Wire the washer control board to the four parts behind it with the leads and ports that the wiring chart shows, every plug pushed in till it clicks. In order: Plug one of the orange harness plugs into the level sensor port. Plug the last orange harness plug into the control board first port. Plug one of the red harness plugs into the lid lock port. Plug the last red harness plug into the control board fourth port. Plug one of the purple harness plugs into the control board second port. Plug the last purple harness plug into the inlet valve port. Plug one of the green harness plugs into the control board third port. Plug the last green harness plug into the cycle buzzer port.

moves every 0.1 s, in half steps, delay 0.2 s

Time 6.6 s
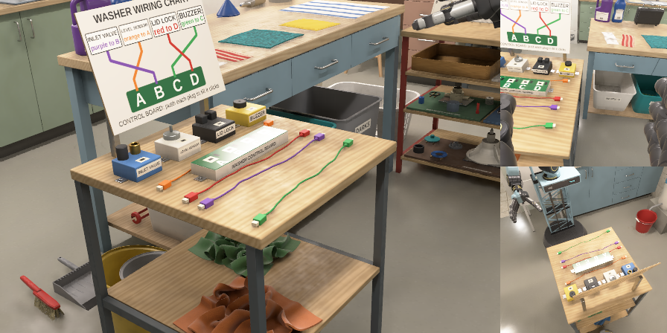C525 R601581618423535554557499582152t500408676i530590678m500590678r470590678e654451533

hold
Ri500503499r500503499
Ri500513494r500513494
Ri500520490r500520490
Ri500528483r500528483
Ri500522485r500522485
Ri500512491r500512491
Ri500506495r500506495
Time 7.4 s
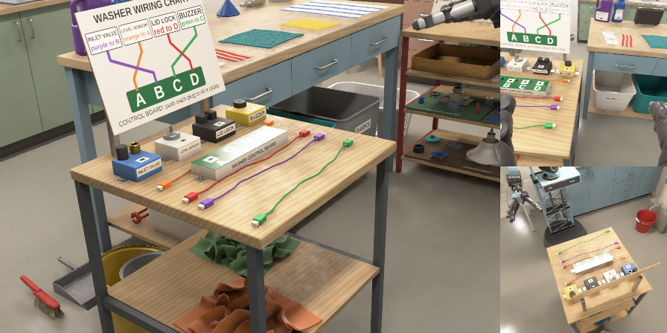C525 R601581618423535554557499582152t500407676i530615665m500590678r470615665e654451533

hold
hold
R483504504498500500500t500504500i500502498m500497500r500502498
R456512510494500497500t500507500m500493500
R425522517487502494500t500510500m500490500
R400526521479504491500t500510500m500490500
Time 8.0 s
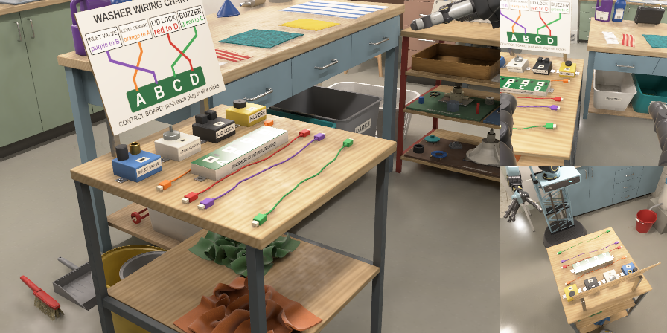C525 R599581618423535554557500582152t500410676i530623659m500588678r470623659e654451534

R387526514473504488500t500510499m500490499
R383526503470506486500t500508499m500490499
R390528474468508484500t500507500m500489500
R403528437466508483500t500506500m500489500
R418524419464508481500t500506500m500489500
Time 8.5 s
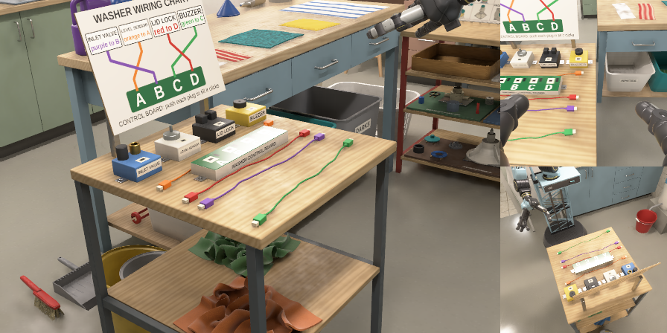C525 R573589621429552547560512579124t500424676i530622659m500571678r470622659e645452535

R427522424464508481500t500507500m500489500e489492474
R436522445470508482500t500508499m500489500e497500496
R450518469476506487500t500509499m500489500e500506516
R456514482481506489500t500509500m500488500e508510531
R465512489485504492500t500509500m500488500e515512538
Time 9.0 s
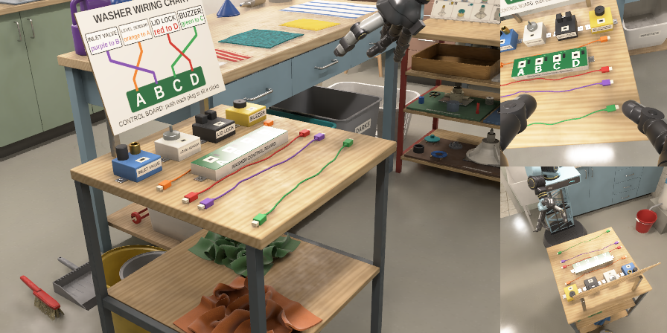C525 R554596604441574533569524568098t500434676i530622659m500555678r470622659e639450529

R476508495491502495500t500509500m500488500e518512535
R486504498494502497500t500509500m500488500
R488502496496502498500t500509500m500488500e495502509
R488504496494502497500t500510500m500488500e473498490
R485504494494500497500t500511500m500489500e458498478
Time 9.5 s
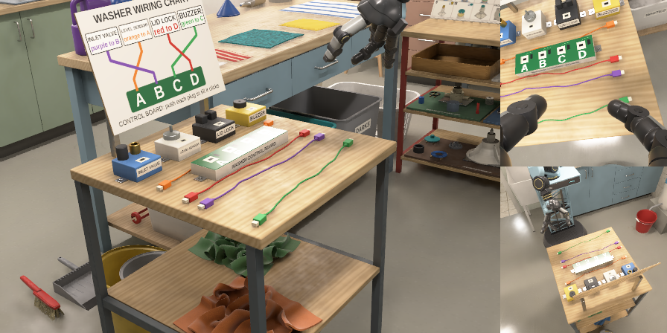C525 R547598602447580528573526563068t500446676i530622659m500537678r470622659e642453537

R483506494493502495500t500512500m500495500e456500480
R479506493491504495500t500512500m500496500
R477506493491506495500t500512500
R473506492491506495500t500512500
R473508492489504493500t500502499m500496499e453506486
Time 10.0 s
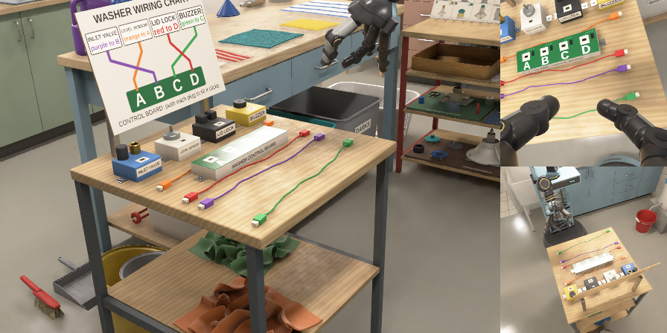C525 R543599601450583523575528560041t500461676i530622659m500525678r470622659e633453533

R473508492489504493500t500508497i500499500m500485495r500499500e455508490
R471512492487506492500t500502500i500502498m500501500r500502498e453510492
R459512489485510490500t500503501i500503497r500503497e444512495
R451516488481512488500t500502501
R445516487479512487500t500501500m500499500
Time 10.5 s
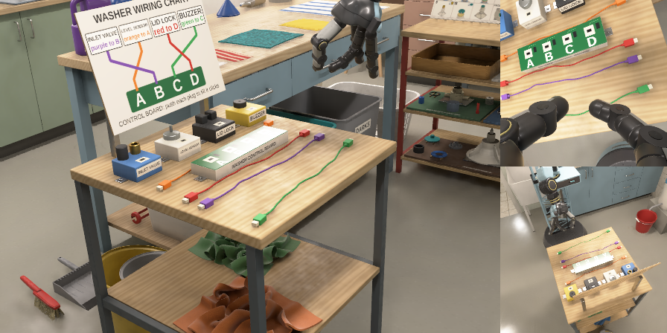C525 R536601598456588517579529553025t500470675i530620662m500519676r470620662e621454530

R442518484477514487500t500508497i500502499m500486495r500502499
R438518484477516487500t500501500i500504496m500501500r500504496
R426522482474520485500t500501501i500504496r500504496
R412528479468526482500
R400532475464530481500
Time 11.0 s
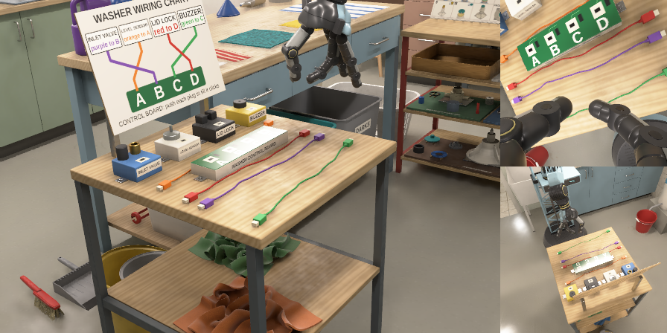C525 R521606594468595504588529537021t500474675i530622659m500518676r470622659e603461529

R395534472464532483500
R396534474464534485500
R397534472463536489500
R395536472465536491500
R393536472467536494500
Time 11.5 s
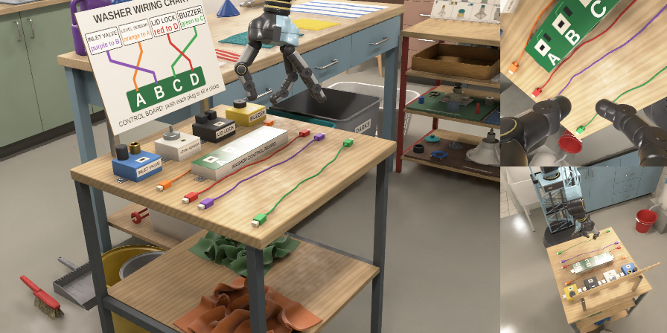C525 R496614587481596480598520502027t500473676i530624657m500524678r470624657e577478532

R393538472466536496500
R391538472466536498500
R391542472468536500500
R389544469469536502500
R393554470473532503500
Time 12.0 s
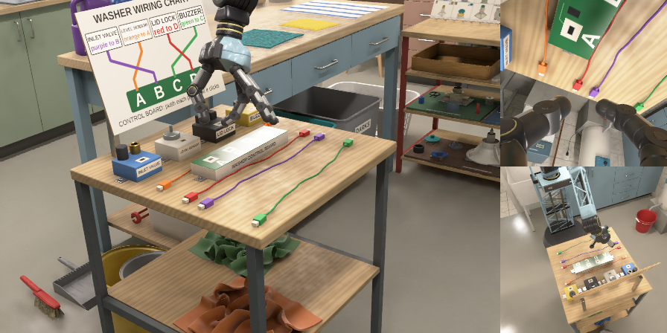C525 R468623579479589459594507467027t500473676i530624657m500524678r470625657e560502540

R401562473475528505500
R424568480481522506500
R453568490487514504500
R478548497495508505500
R492524501
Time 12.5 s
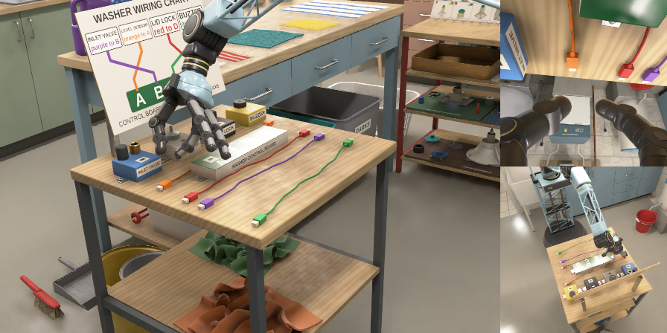C525 R444639571468579448584497445027t500473676i530625657m500524678r470625657e550527546

hold
hold
hold
hold
hold
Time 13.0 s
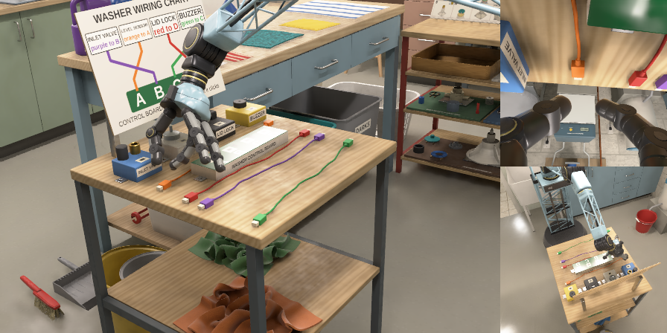C525 R442643571466578448582498443028t500473676i530625657m500524678r470625657e548533548

R500498502
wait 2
R502502502
R497514508498496500500
R494528513498490500500
R494544511500484500500
R497548506500482500500
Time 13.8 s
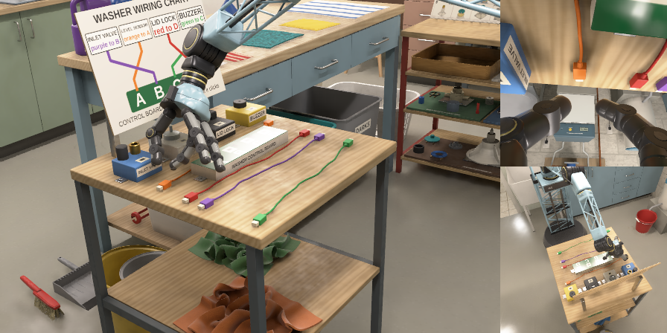C525 R442645572466578447583498445028t500473676i530625657m500524678r470625657e548534549

R498540500500488500500
R498532502
R500520500
R502516500
R500508500
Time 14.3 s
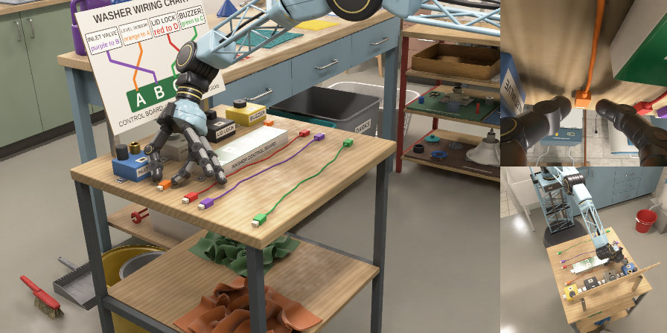C525 R441655573472578444588498453027t500473676i530625657m500524678r470625657e546550552

hold
Rt500499500
hold
Rt500501500m500499500
R502504500t500504501m500496501
R502500500
Rt500504500m500496500
Rt500506500m500494500
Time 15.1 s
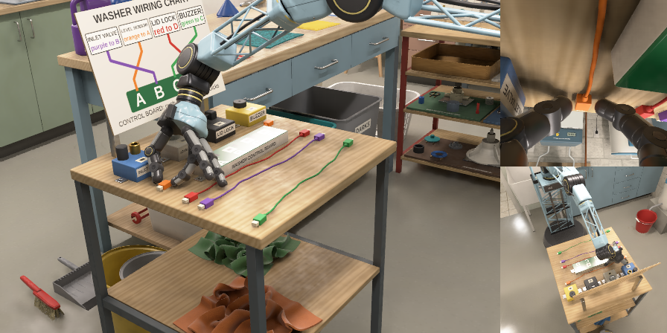C525 R441655573471578444588499453024t500475676i530625656m500523678r470625657e546551552

R502504498t500506500m500494500
R500506498t500506500m500495500
Rt500502499m500498499
R502508498t500504498i500498502m500494497r500498502
R502508498t500506497i500493506m500489495r500493506
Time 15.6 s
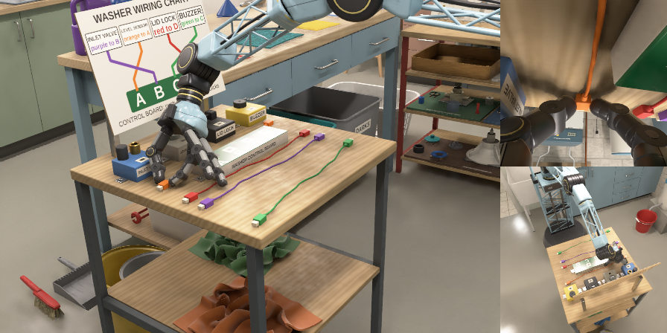C525 R441655573471578444588499453014t500480677i530625656m500518679r470625657e546551552

Rt500507497m500489496r500493506
R502502498i500493506r500492506
R502494498i500492506m500491497r500492506
R502486500i500492506r500492506
R502478502t500507498i500492506r500492505
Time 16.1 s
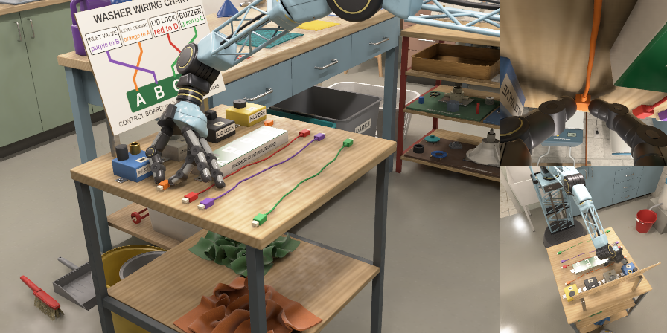C525 R441655573472578444588498453013t500480676i530619661m500516678r470616664e546551552

R503472504t500505498i500492505m500494498r500492505
R503470504t500503499i500492505m500497499r500493504
R501478504r500497502
Ri500499501m500496499r500501500
Ri500501499r500503498
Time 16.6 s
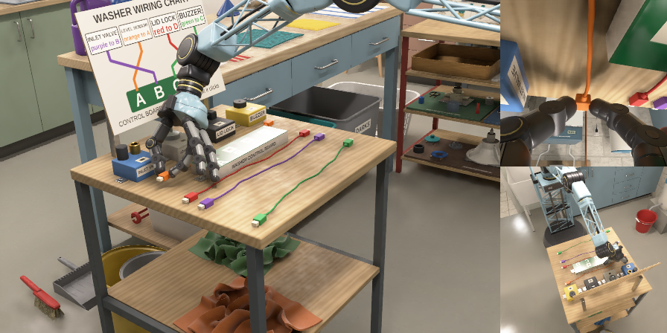C525 R442649574472578444588498453013t500480676i530607670m500517678r470605671e547547552

hold
Ri500502499r500502498
hold
R502488502504498501500t500504499i500500501m500493498r500501500
R505466509510494501500t500505499i500496502m500492497r500497502
R506444515522486503500m500492497r500494503
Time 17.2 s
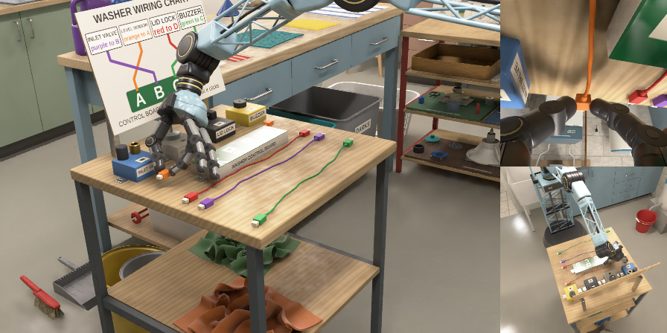C525 R442649574472578444588498453014t500480676i530609669m500517678r470608669e547546552

R506434519535476507500i500497502r500494503
R503436521545468508500i500496502r500495503
R505438525550466506500t500507497i500494503m500491496r500495503
R505446527552466507500t500508497m500489496r500495503
R504454529552466507500t500509497i500494503m500487495r500495502
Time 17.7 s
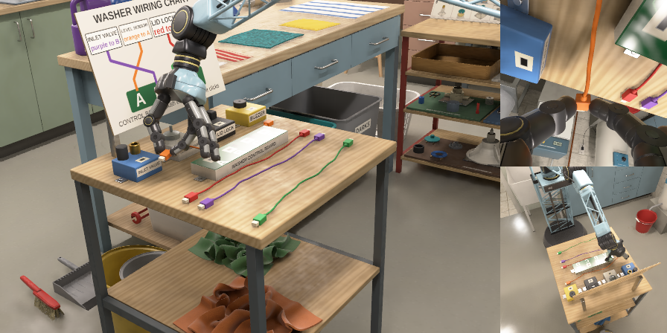C525 R443637578475588458594511468013t500480676i530604672m500516678r470602672e547531545

R506462533554466507500t500509496m500486494r500496502
R507468537554468507500t500510496m500484494
R507474539554468507500i500498501
R509482541554466507500
R508490543552466507500r500499500
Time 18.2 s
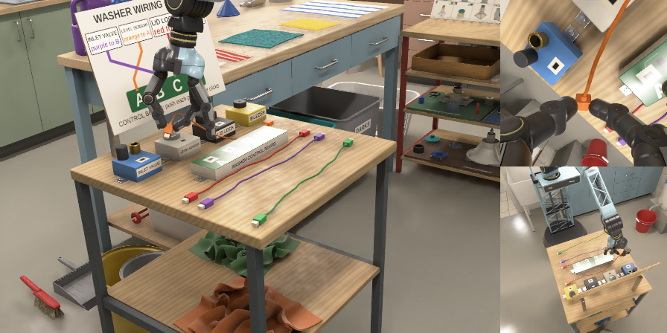C525 R444626587476597493597525506012t500481676i530596676m500516678r470596676e548514530

R508494545552468507500
R510498546551468509500
R510502546551468509500
R512510550551468509500
R509516552551468509500
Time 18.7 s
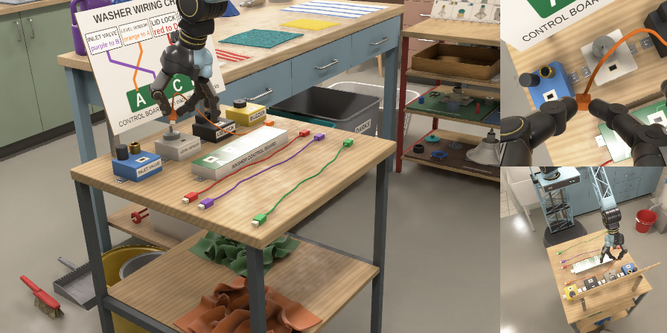C525 R446623599466590527587520544011t500481676i530595676m500516678r470594676e550504520

R510526550549470508500
R510540544545472508500
R508550531539476507500
R506554519529482506500
R503546508518488502500
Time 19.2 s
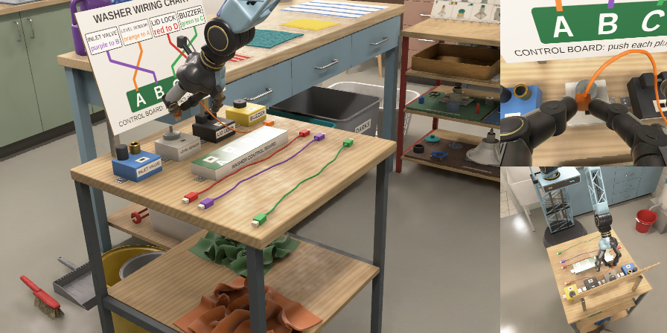C525 R448627612449571549570501571011t500481676i530595676m500516678r470594676e550504519

R501536504
R502522502t500508497i500499500m500487495
Rt500505498m500492497
Rt500504499i500501499m500494498r500502500
R500500500i500503499r500503499
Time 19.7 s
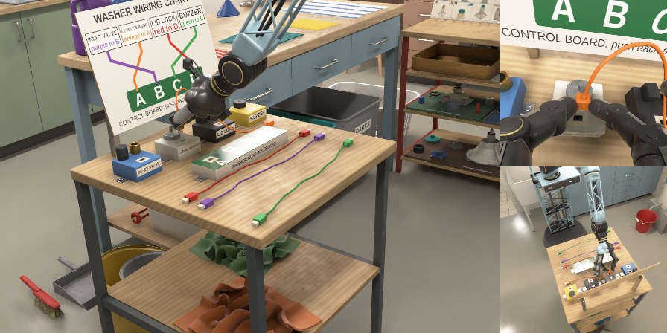C525 R448637615443562553563491577011t500481676i530595676m500516678r470594676e546512521

Ri500504498r500504498
Ri500504498
R502502498502500502500
R507506493501500504500
R510512487501502504500
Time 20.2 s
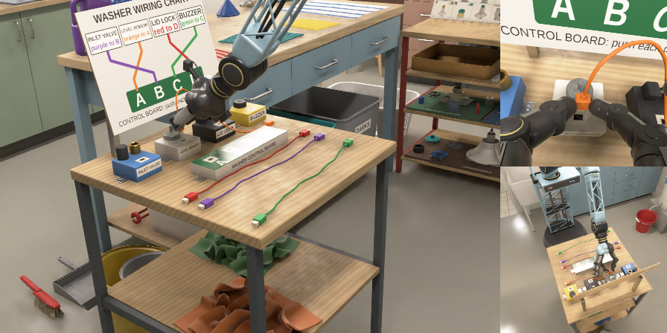C525 R448638615443562554563491577012t500480676i530598675m500516678r470598675e546512521

R507512491501502504500
R504514497
R502512500
R500508500
R498506498
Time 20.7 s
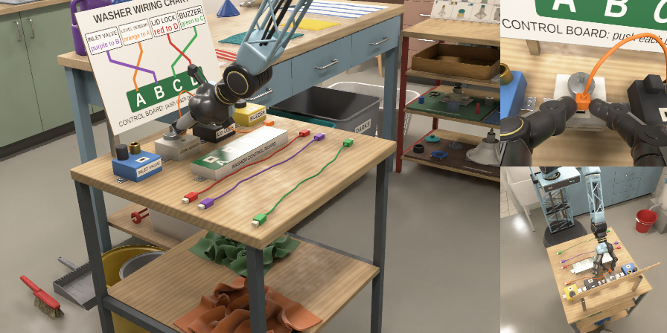C525 R450640613442560555564492576012t500480676i530599674m500516678r470599674e545513519

R500506500
hold
hold
hold
hold
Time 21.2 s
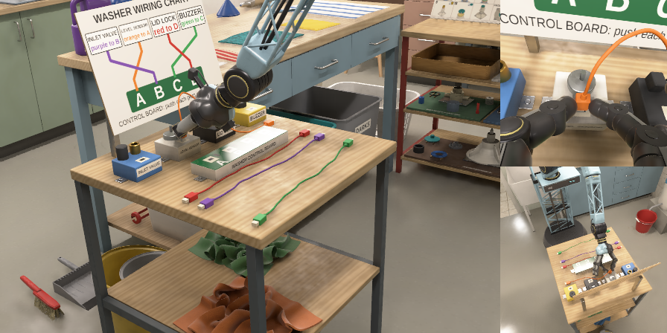C525 R450642613442560555564492576012t500480676i530599674m500516678r470599674e544514520

R500500500
hold
R500502500
R500502500
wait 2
Rt500507497i500499501m500490496
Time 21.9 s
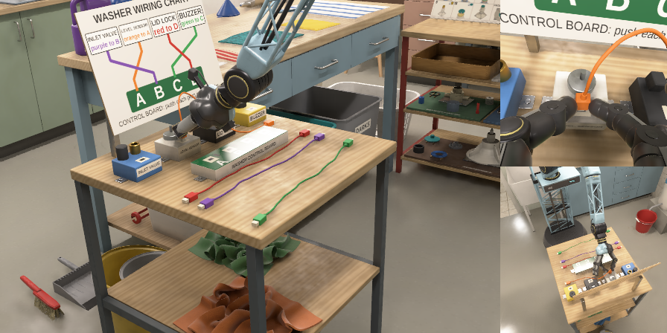C525 R450642613442560555564492576012t500480676i530599674m500516678r470599674e544514520

Ri500498501r500498501
R500502500t500508497i500497502m500489496r500497502
Ri500497502r500496502
R500504500
R500508500t500509497i500498501m500486495
R498510500t500510496m500484493
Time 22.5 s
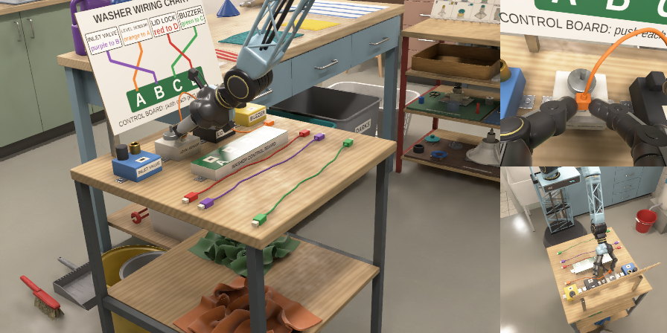C525 R450642613442560555564492576011t500481675i530597675m500516678r470597675e544514520

R498514502t500512495m500481492
R498512504t500507498i500499500m500490496
R500508502t500504499m500496499r500499500
R498506500t500497503i500530480m500505504r500530481
R498508500t500500502m500503504
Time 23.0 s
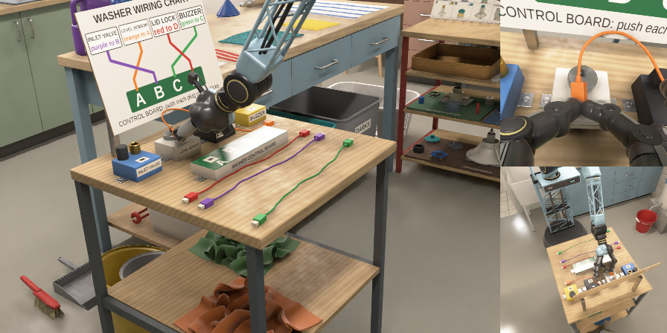C525 R450645613442560555564492576000t500487673i530595676m500506674r470595676e544516520

R500506502t500501502m500501503
Rt500503501m500497501
R500500502t500504500
R500498502t500502499i500501500m500495498
Rt500509496i500496503m500486493r500497503
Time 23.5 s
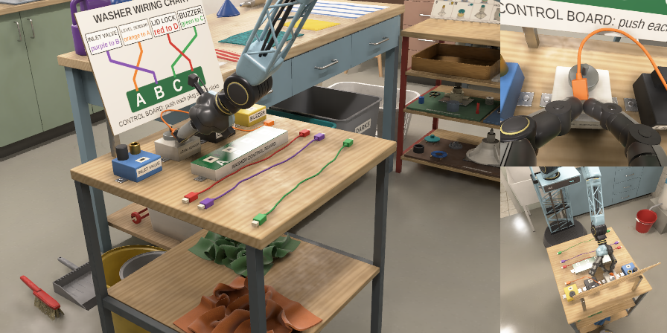C525 R450646613441560555564493576000t500487676i530624657m500509678r470624658e543517520

Rt500514494i500493506m500478489r500493506
R500498500t500509496i500493506m500485493r500493506
Rt500507497i500492506m500488495r500492506
Ri500492506r500492506
Ri500492506r500492506
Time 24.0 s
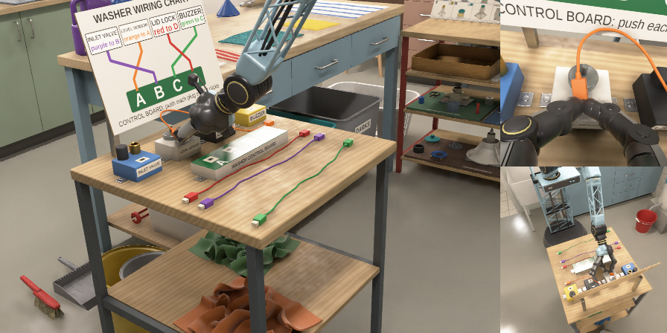C525 R450645613442560555564492576000t500488676i530619661m500507678r470619662e543517520

Rt500506497i500497503m500490495r500496503
Rt500498499i500504497m500500498r500504497
Rt500490500i500511491m500511500r500510492
Rt500487500i500510492m500516500r500511491
Ri500510492r500510492
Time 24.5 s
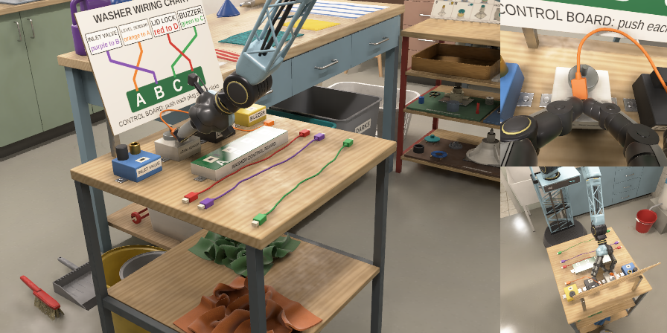C525 R450645613442560555564492576000t500488675i530612667m500507678r470612668e543517520

hold
Ri500502498
hold
R498498502497500496500
R491494505488500484500
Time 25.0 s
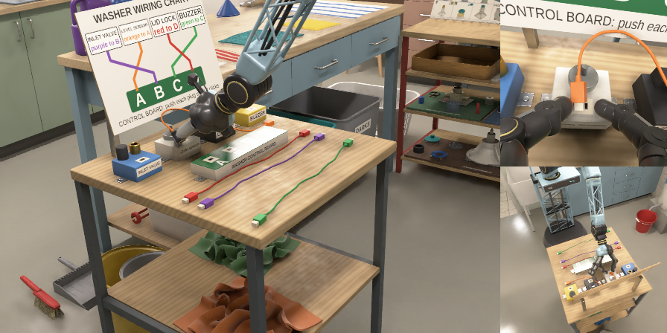C525 R450645613442560555564492576024t500475676i530625657m500523678r470625657e543517520

R485490508481500475500
R485488510478498471500
R485490508479498473500
R483488510484500480500
R485492506490500487500
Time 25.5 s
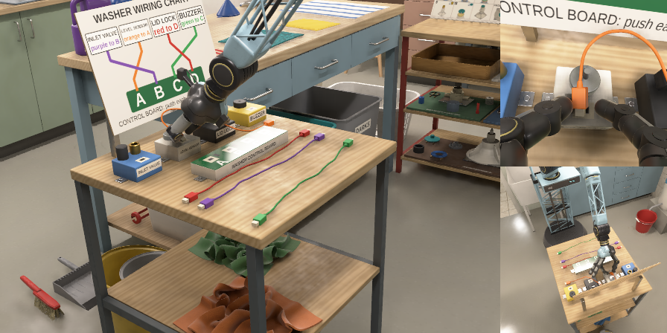C525 R447644614451573548563492577025t500475675i530624657m500523678r470625657e545516525

R492494503
hold
hold
hold
hold
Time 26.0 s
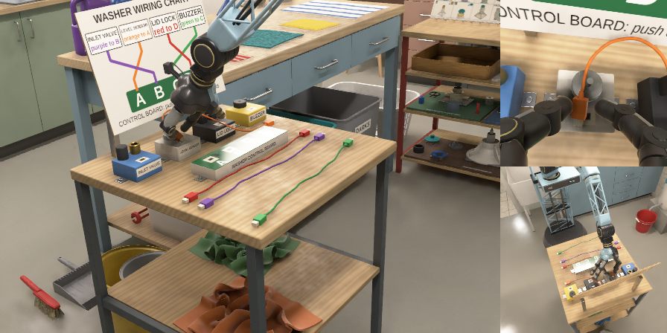C525 R445643615459581541562491578025t500475675i530624657m500523678r470625657e546518528

hold
hold
R498500500497504492500
R494498497494508481500e483528488
R492498497493512477500
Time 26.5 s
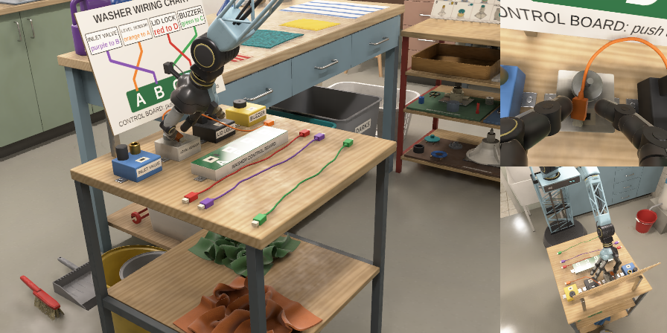C525 R445643615459581541562491578025t500475675i530624657m500523678r470625657e546518528

R494498499491514475500
R494498499491512475500
R492498499493512475500
R494500501493512477500
R494500501493512477500
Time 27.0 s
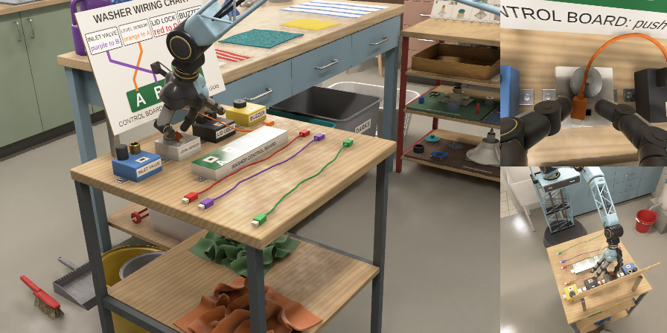C525 R444642615479590539567484573025t500475675i530624657m500523678r470625657e541527527

R495504505493512479500
R494508503494510481500
hold
R500504500499500496500
hold
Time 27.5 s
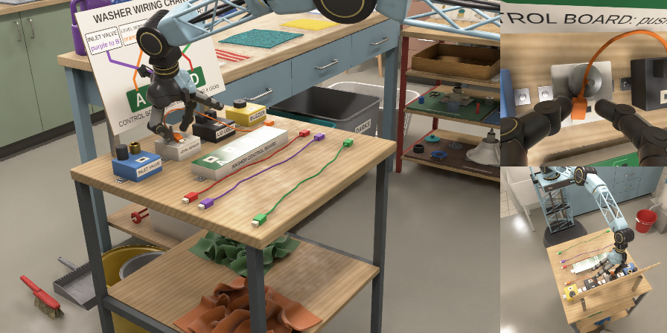C525 R442643615501594534570475567025t500475675i530624657m500523678r470625657e538548533

hold
hold
hold
R502502502493502509500
R504504502484506518500
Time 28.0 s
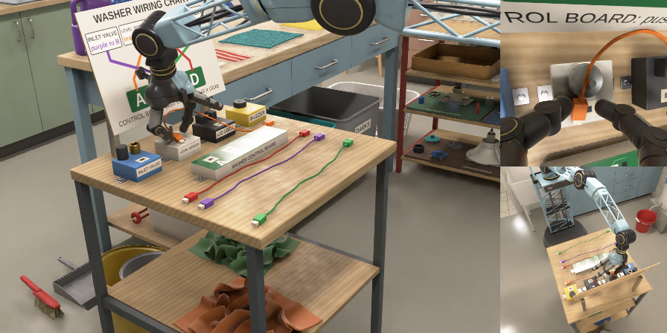C525 R443643615502594534570474567025t500475675i530624657m500523678r470625657e538551534

R506504503479506521500t500499501
R504506501481506520500
R502504498
hold
hold
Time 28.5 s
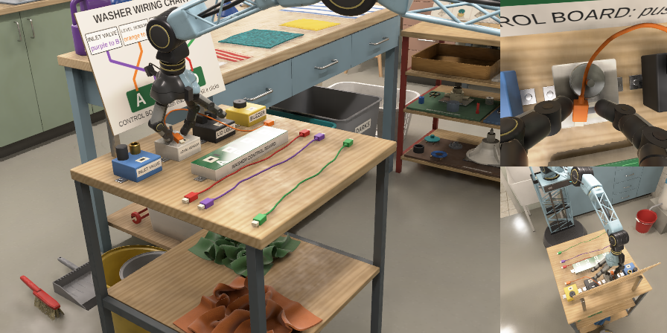C525 R443644615491597522574491566024t500476675i530624657m500523678r470625657e541543538

hold
R500504500t500501500m500499500
R502506498t500505500m500496500
hold
R502504500500500500500m500496500
Rt500504500m500496500
